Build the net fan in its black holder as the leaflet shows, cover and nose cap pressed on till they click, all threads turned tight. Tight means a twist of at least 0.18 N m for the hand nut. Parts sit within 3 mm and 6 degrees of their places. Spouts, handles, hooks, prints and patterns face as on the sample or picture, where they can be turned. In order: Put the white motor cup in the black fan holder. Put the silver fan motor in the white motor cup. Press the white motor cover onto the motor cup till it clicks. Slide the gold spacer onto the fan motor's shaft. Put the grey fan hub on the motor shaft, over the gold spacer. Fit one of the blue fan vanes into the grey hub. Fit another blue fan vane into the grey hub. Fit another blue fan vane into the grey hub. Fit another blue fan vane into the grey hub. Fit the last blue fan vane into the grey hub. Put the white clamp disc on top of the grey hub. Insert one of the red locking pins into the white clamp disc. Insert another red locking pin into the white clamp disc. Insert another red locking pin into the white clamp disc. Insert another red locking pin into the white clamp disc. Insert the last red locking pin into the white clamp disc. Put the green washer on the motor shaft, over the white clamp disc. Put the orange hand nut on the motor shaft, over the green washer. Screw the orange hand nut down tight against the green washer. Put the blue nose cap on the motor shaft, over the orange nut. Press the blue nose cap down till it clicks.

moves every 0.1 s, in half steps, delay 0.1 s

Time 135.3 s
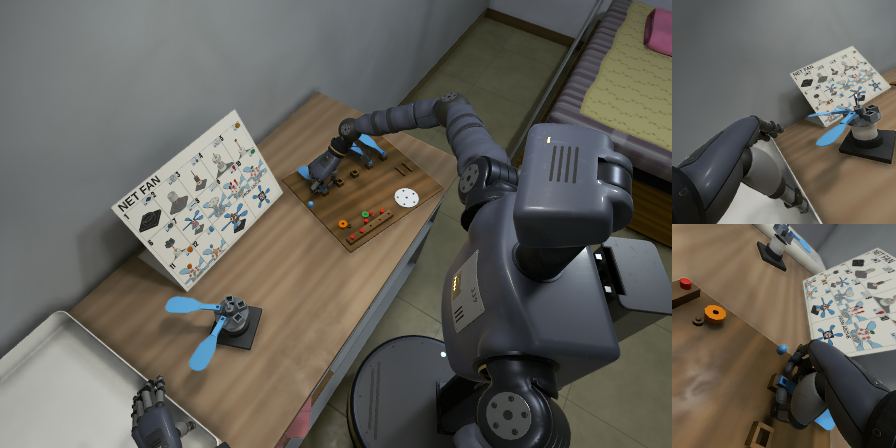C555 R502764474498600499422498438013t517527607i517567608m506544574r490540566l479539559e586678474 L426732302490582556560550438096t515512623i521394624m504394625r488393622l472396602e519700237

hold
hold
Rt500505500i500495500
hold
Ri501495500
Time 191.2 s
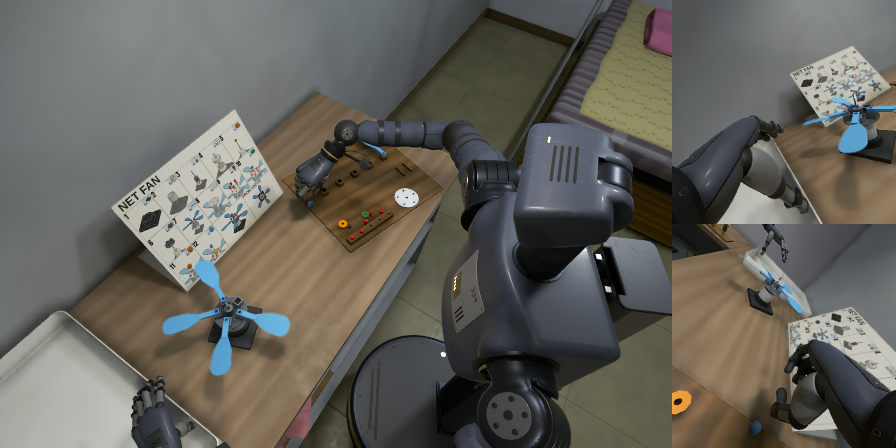C555 R491741449479597492430479432013t517527606i518567607m506543574r490540566l478539560e594695468 L426732302490582556560550438096t515512623i521394624m504394625r487393622l472396602e519700237

R568512584502502492500
R568512584502502492500
R569512583502504492500
R574514583502504492500
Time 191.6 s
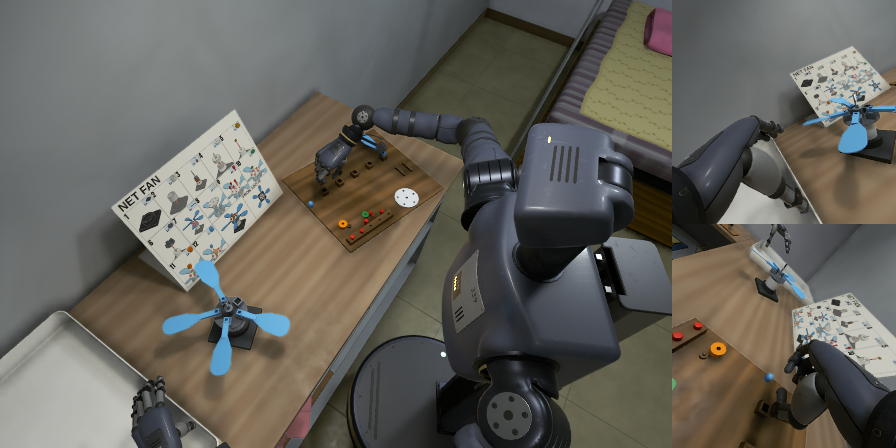C555 R507744469484599494428484433013t517527606i518567607m506543574r490540566l478539560e603692468 L426732302490582556560550438096t515512623i521394624m504394625r487393622l472396602e519700237

R576514582504502491500
R575514580503502489500
R574514578502504490500e516488500
R576516578502504490500
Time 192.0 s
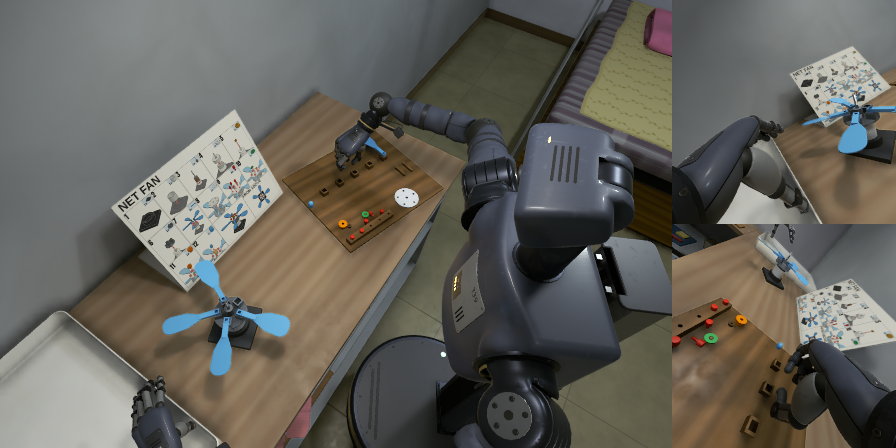C555 R523746487490599496425490434013t517527606i518567607m506543574r490540566l478539560e609691467 L426732302490582556560550438096t515512623i521394624m504394625r487393622l472396602e519700237

R577516577502502492500
R579518576502502492500
R578524574502502492500
R572526570502502492500
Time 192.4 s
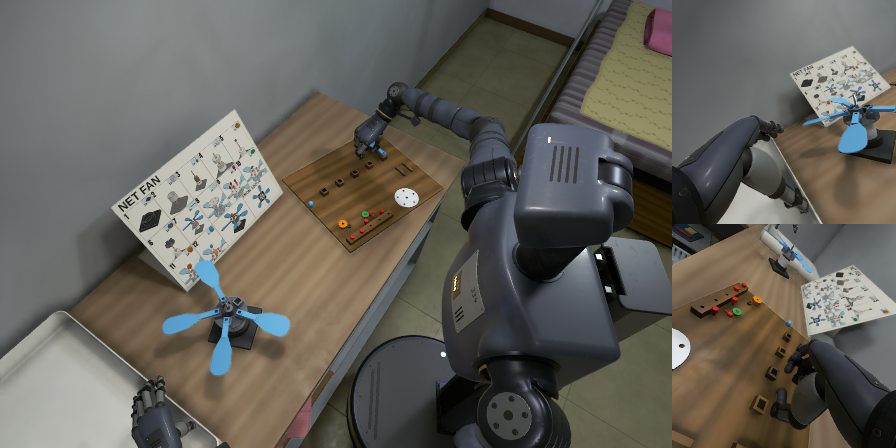C555 R537749501494600497424494436013t517527606i518567607m506543574r490540566l478539560e611690467 L426732302490582556560550438096t515512623i521394624m504394625r487393622l472396602e519700237

R562530560502502495500
R551530548
R535532531501500497500
R518530517
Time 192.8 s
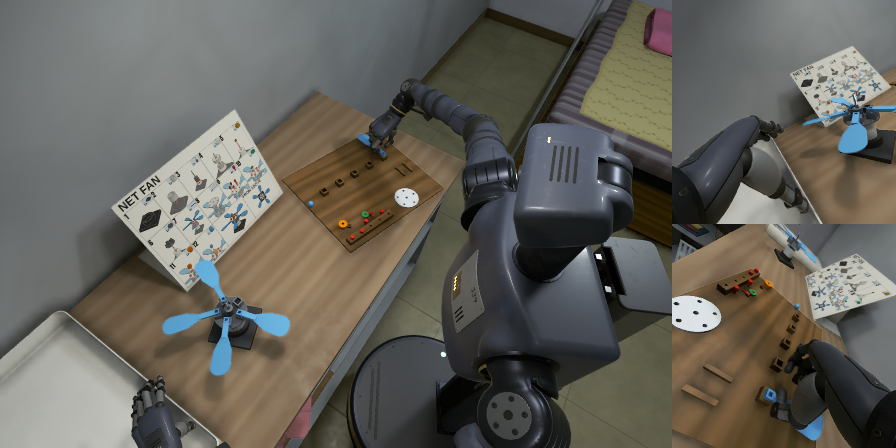C555 R551755514497600498423496437013t517527606i518567607m506543574r490540566l478539560e607690468 L426732302490582556560550438096t515512623i521394624m504394625r487393622l472396602e519700237

R506518508
R501506502
hold
hold
R500512500
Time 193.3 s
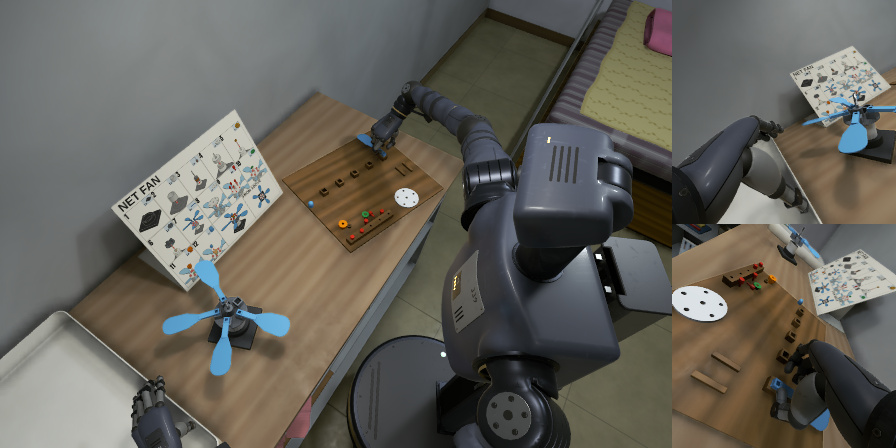C555 R554759516498600498423497436013t517527606i518567607m506543574r490540566l478539560e603691469 L426732302490582556560550438096t515512623i521394624m504394625r487393622l472396602e519700237

R502522499500502500500
R502524499
R502518499
R502510499
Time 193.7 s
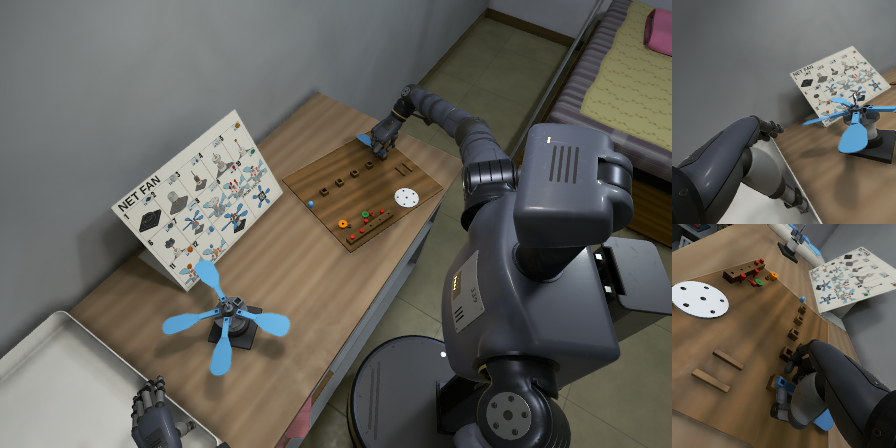C555 R554762516498600498422497437013t517527606i518567607m506543574r490540566l478539560e602692468 L426732302490582556560550438096t515512623i521394624m504394625r487393622l472396602e519700237

R500504500
hold
hold
Rt500504500i500496500
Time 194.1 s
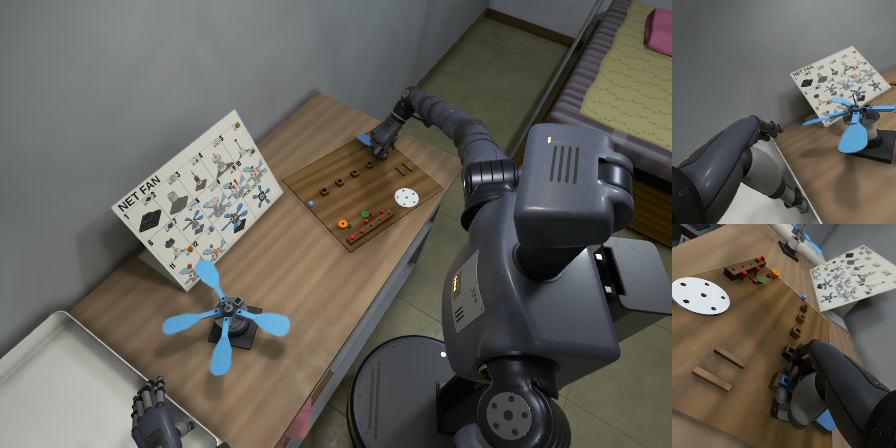C555 R554764516498600498422497437013t517527606i518567607m506543574r490540566l478539560e601693468 L426732302490582556560550438096t515512623i521394624m504394625r487393622l472396602e519700237

Rt500505500i500495500
Ri500495500
Ri500495500
Rt500501500i500495500
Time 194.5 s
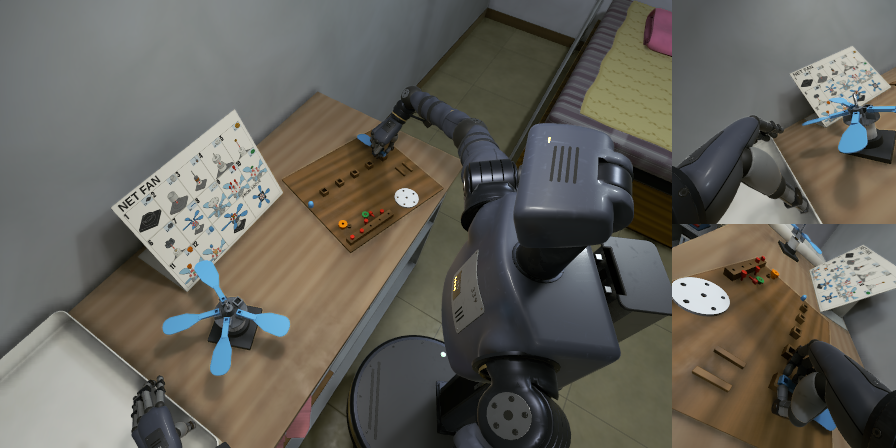C555 R554764516498600498422497437007t517532606i518563608m506543574r490540566l478539560e601693468 L426732302490582556560550438096t515512623i521394624m504394625r487393622l472396602e519700237

Rt500501500i500495500
Rt500503500i500497500
Rt500500499i500498499
Rt501504498i501495497m500500498r500500498l501500498
Rt501508496i502491495m500500497r500500497
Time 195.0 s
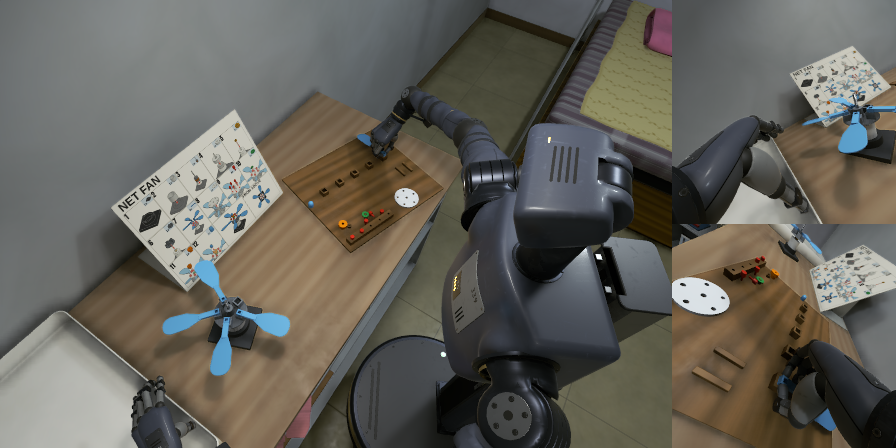C555 R554764516498600498422497437003t517533607i518559608m506543574r490540566l478539560e601693468 L426732302490582556560550438096t515512623i521394624m504394625r487393622l472396602e519700237

Rt501509496i502491495m500500497r500500497l501500497
Rt501510496i502490495m500500497r500500497
Rm500500497r500500497l501500498
Rm500500497r500500497l501500498
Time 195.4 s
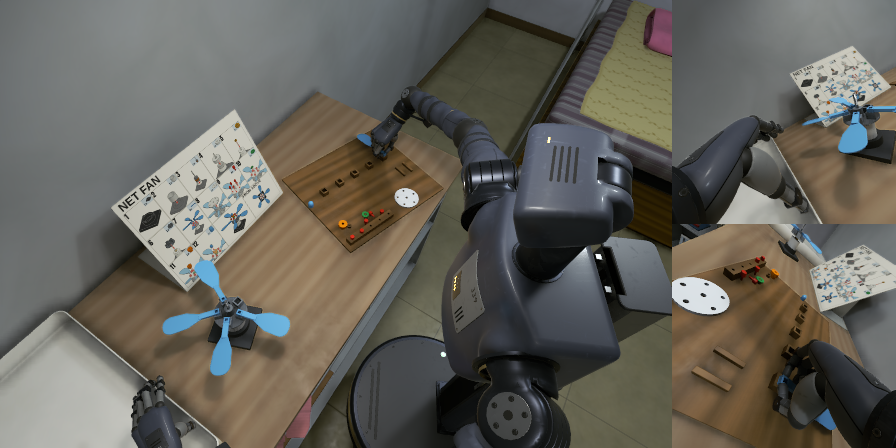C555 R554764516498600498422497437002t518534606i519558608m506543571r490540562l479539556e601693468 L426732302490582556560550438096t515512623i521394624m504394625r487393622l472396602e519700237

Rm500500497r500500497l500500498
R502496499
R502478499t501509495m500500497r500501497l500500498e516482505
R496458497
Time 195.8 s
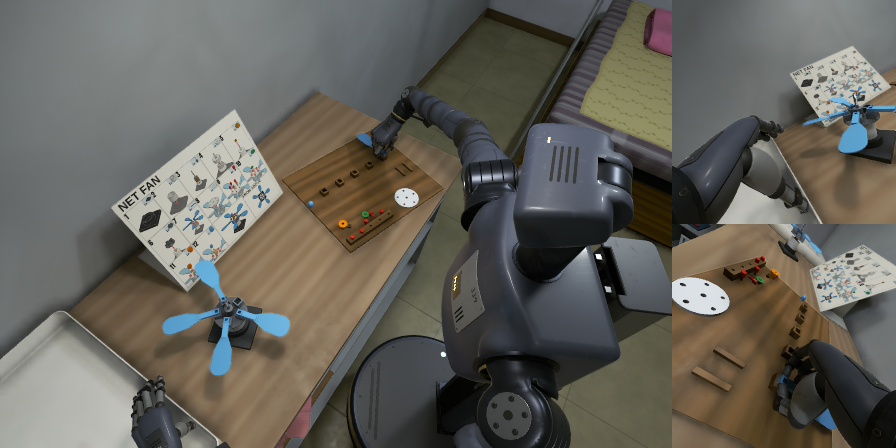C555 R554764516498600498422497437002t518534606i519558608m507543567r490540559l479539554e602693468 L426732302490582556560550438096t515512623i521394624m504394625r487393622l472396602e519700237

R484446486500506500500i502489494m500500497l500501498
R468446470500514500500
R452454453499524498500m500501498r499501499l500501499
R441464445499532498500
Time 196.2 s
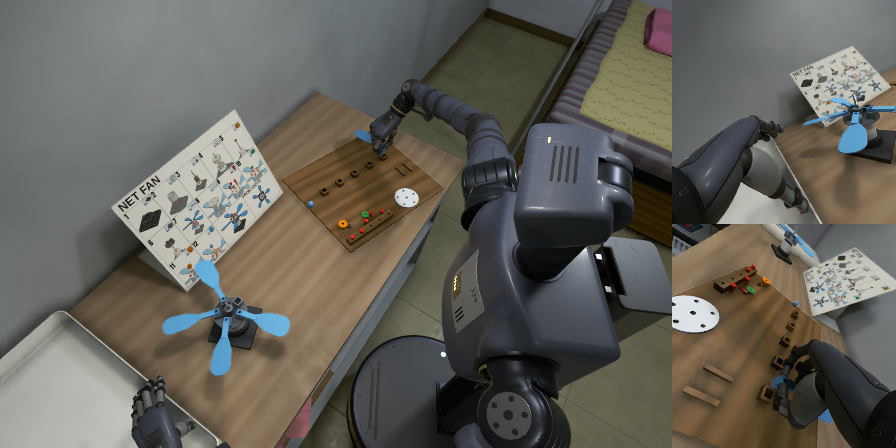C555 R550754513498600499419498441001t518534606i522557608m507543564r491541557l479540552e610688468 L426732302490582556560550437096t515512623i521394624m504394625r487393622l472396602e519700237

R441476445499536498500
R446482450499536498500m500501500r500502499l500501499
R449486452500536500500
R450488454500536500500e520492494
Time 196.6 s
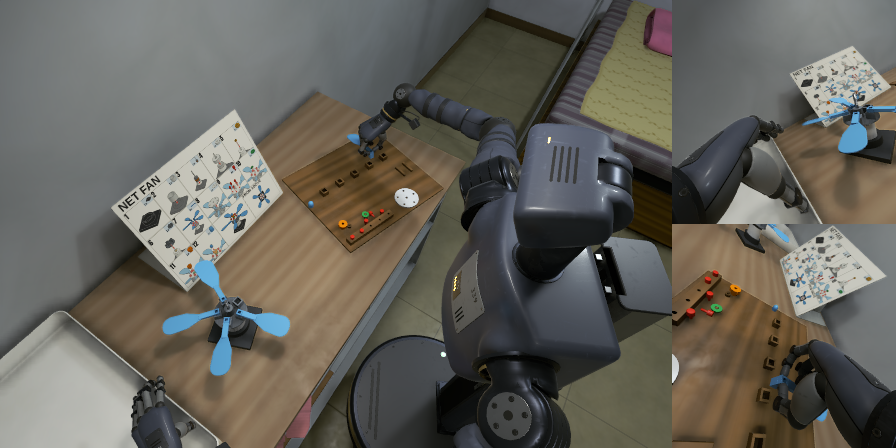C555 R540749503500600499409499459002t518534606i522557608m507544563r490542556l478541551e618689465 L426732302490582556560550438096t515512623i521394624m504394625r487393622l472396602e519700237

R449490452497536499500e512492498
R448490450497536499500e504506495
R448490449499536498500e498510496
R448490449499536498500e493498504
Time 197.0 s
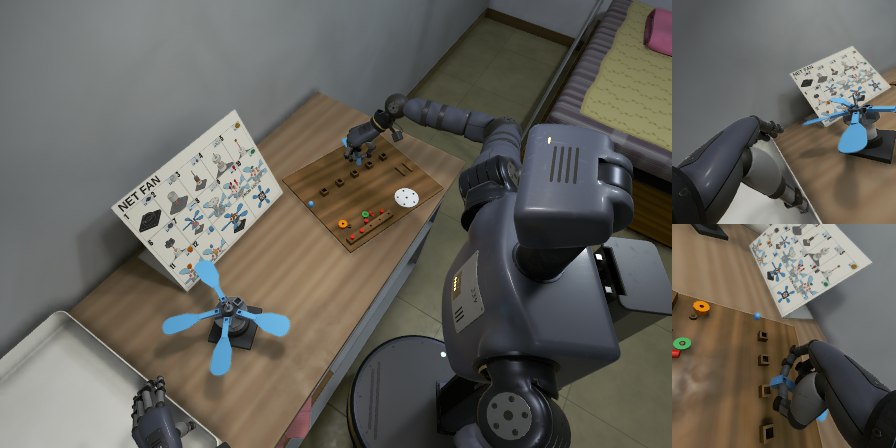C555 R528746492501600498401500488002t518534606i522557608m506545563r490543556l478542551e621688464 L426732302490582556560550438096t515512623i521394624m504394625r487393622l472396602e519700237

R448490446497536499500e486488512
R446490442497536499500t502509495i498490493
R444490437497536499500
R442488434497536499500
